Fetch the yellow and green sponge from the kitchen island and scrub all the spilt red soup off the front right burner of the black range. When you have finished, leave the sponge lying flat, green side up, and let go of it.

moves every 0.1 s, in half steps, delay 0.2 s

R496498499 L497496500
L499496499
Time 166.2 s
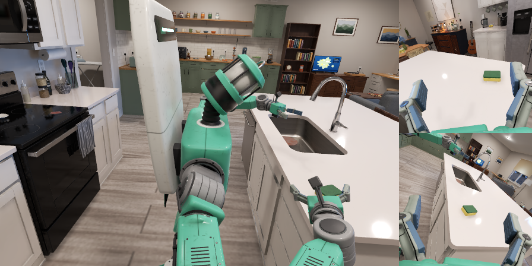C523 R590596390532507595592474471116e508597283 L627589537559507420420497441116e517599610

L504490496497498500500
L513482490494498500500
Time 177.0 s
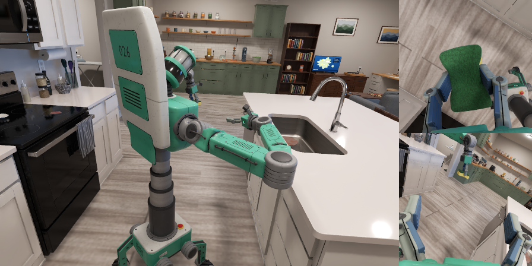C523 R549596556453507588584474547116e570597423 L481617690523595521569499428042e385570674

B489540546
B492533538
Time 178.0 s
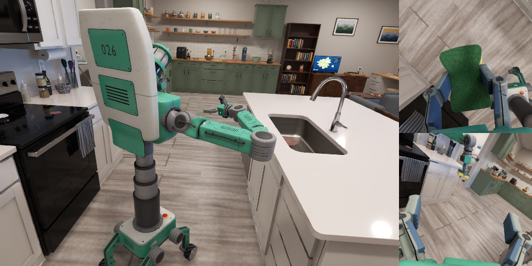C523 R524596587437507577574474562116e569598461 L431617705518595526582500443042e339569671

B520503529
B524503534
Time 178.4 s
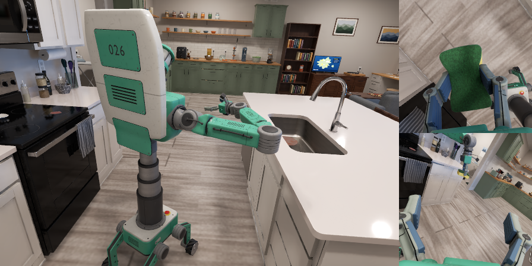C523 R523596603431507572568474568116e579597481 L421617713515595527587500450042e332570671

B535504551
B539504556
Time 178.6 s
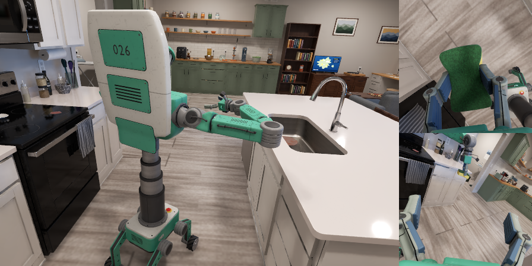C523 R522596615426507567564474573116e587597498 L413617718514595528590500456042e327570670

B542505560
B545506565
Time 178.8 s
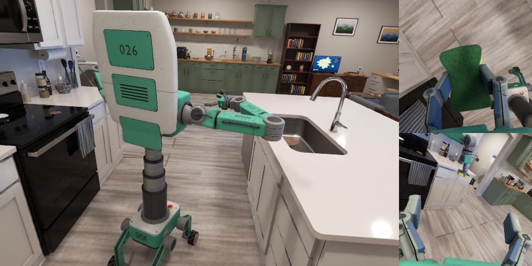C523 R520596629421507561557474578116e594597518 L403617723511595529593500464042e321570668

B547507569
B550508572
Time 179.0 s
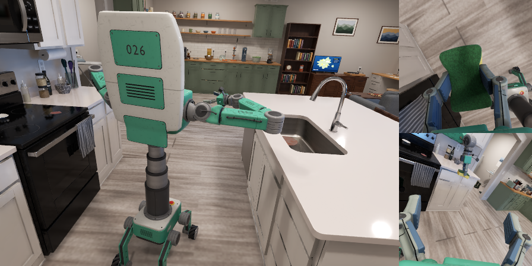C523 R517596646415507553550474583116e600597542 L391617728508595530596500473042e314570666

B553508576
B554508578
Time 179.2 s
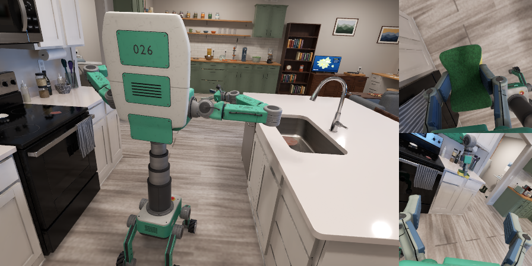C523 R510596665410507543540474588116e604597570 L376617733505595531599500483042e307570663

B555508580
B557509583
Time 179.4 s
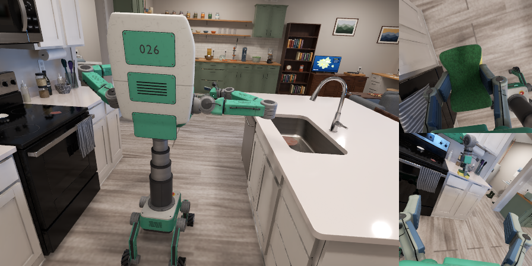C523 R500596684406507533530474592116e605597602 L359617736502595531600500495042e299570658

B559509585
B559510586
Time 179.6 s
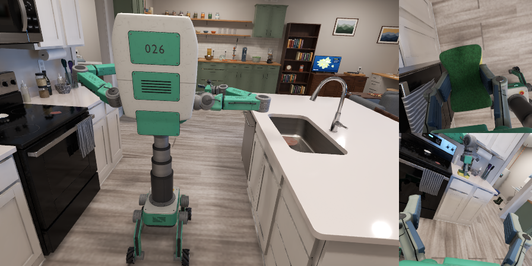C523 R489596702402507521518474595116e603597634 L342617737498595531600500507042e292570652

B560510587
B560510587
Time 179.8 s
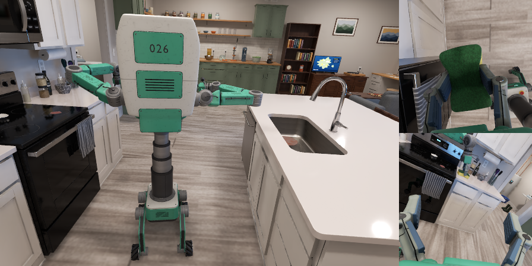C523 R474596721401507508506474596116e596597667 L324617736494595530598500520042e285570645

B560509587
B559510586
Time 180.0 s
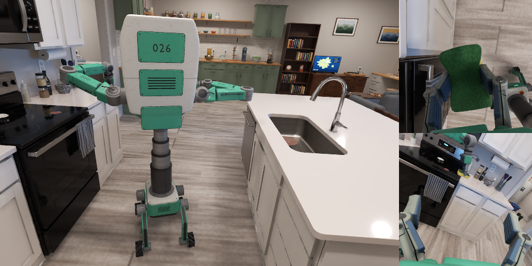C523 R456596737400507495493474596116e584597699 L306617732490595529595500532042e279570637

B559509586
B558509584
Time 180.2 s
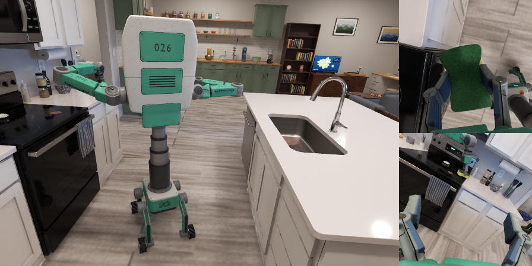C523 R437596750402507482481474595116e568597730 L288617727486595528590500544042e274570629

B557509582
B555509580
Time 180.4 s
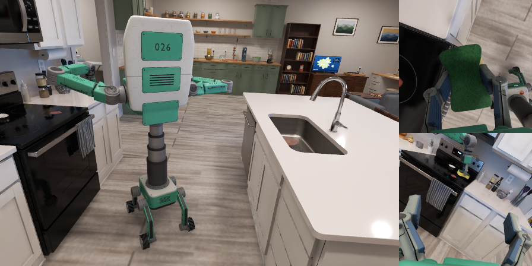C523 R416596761405507470469474592116e550597758 L272617719483595526583500555042e270570620

B553508578
B552508575
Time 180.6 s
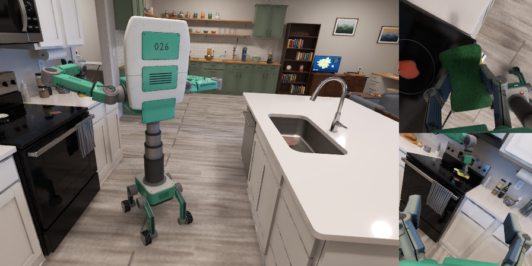C523 R395596769409507459458474587116e528597781 L257617710480595523576500565042e267570611

B549507571
B547507568
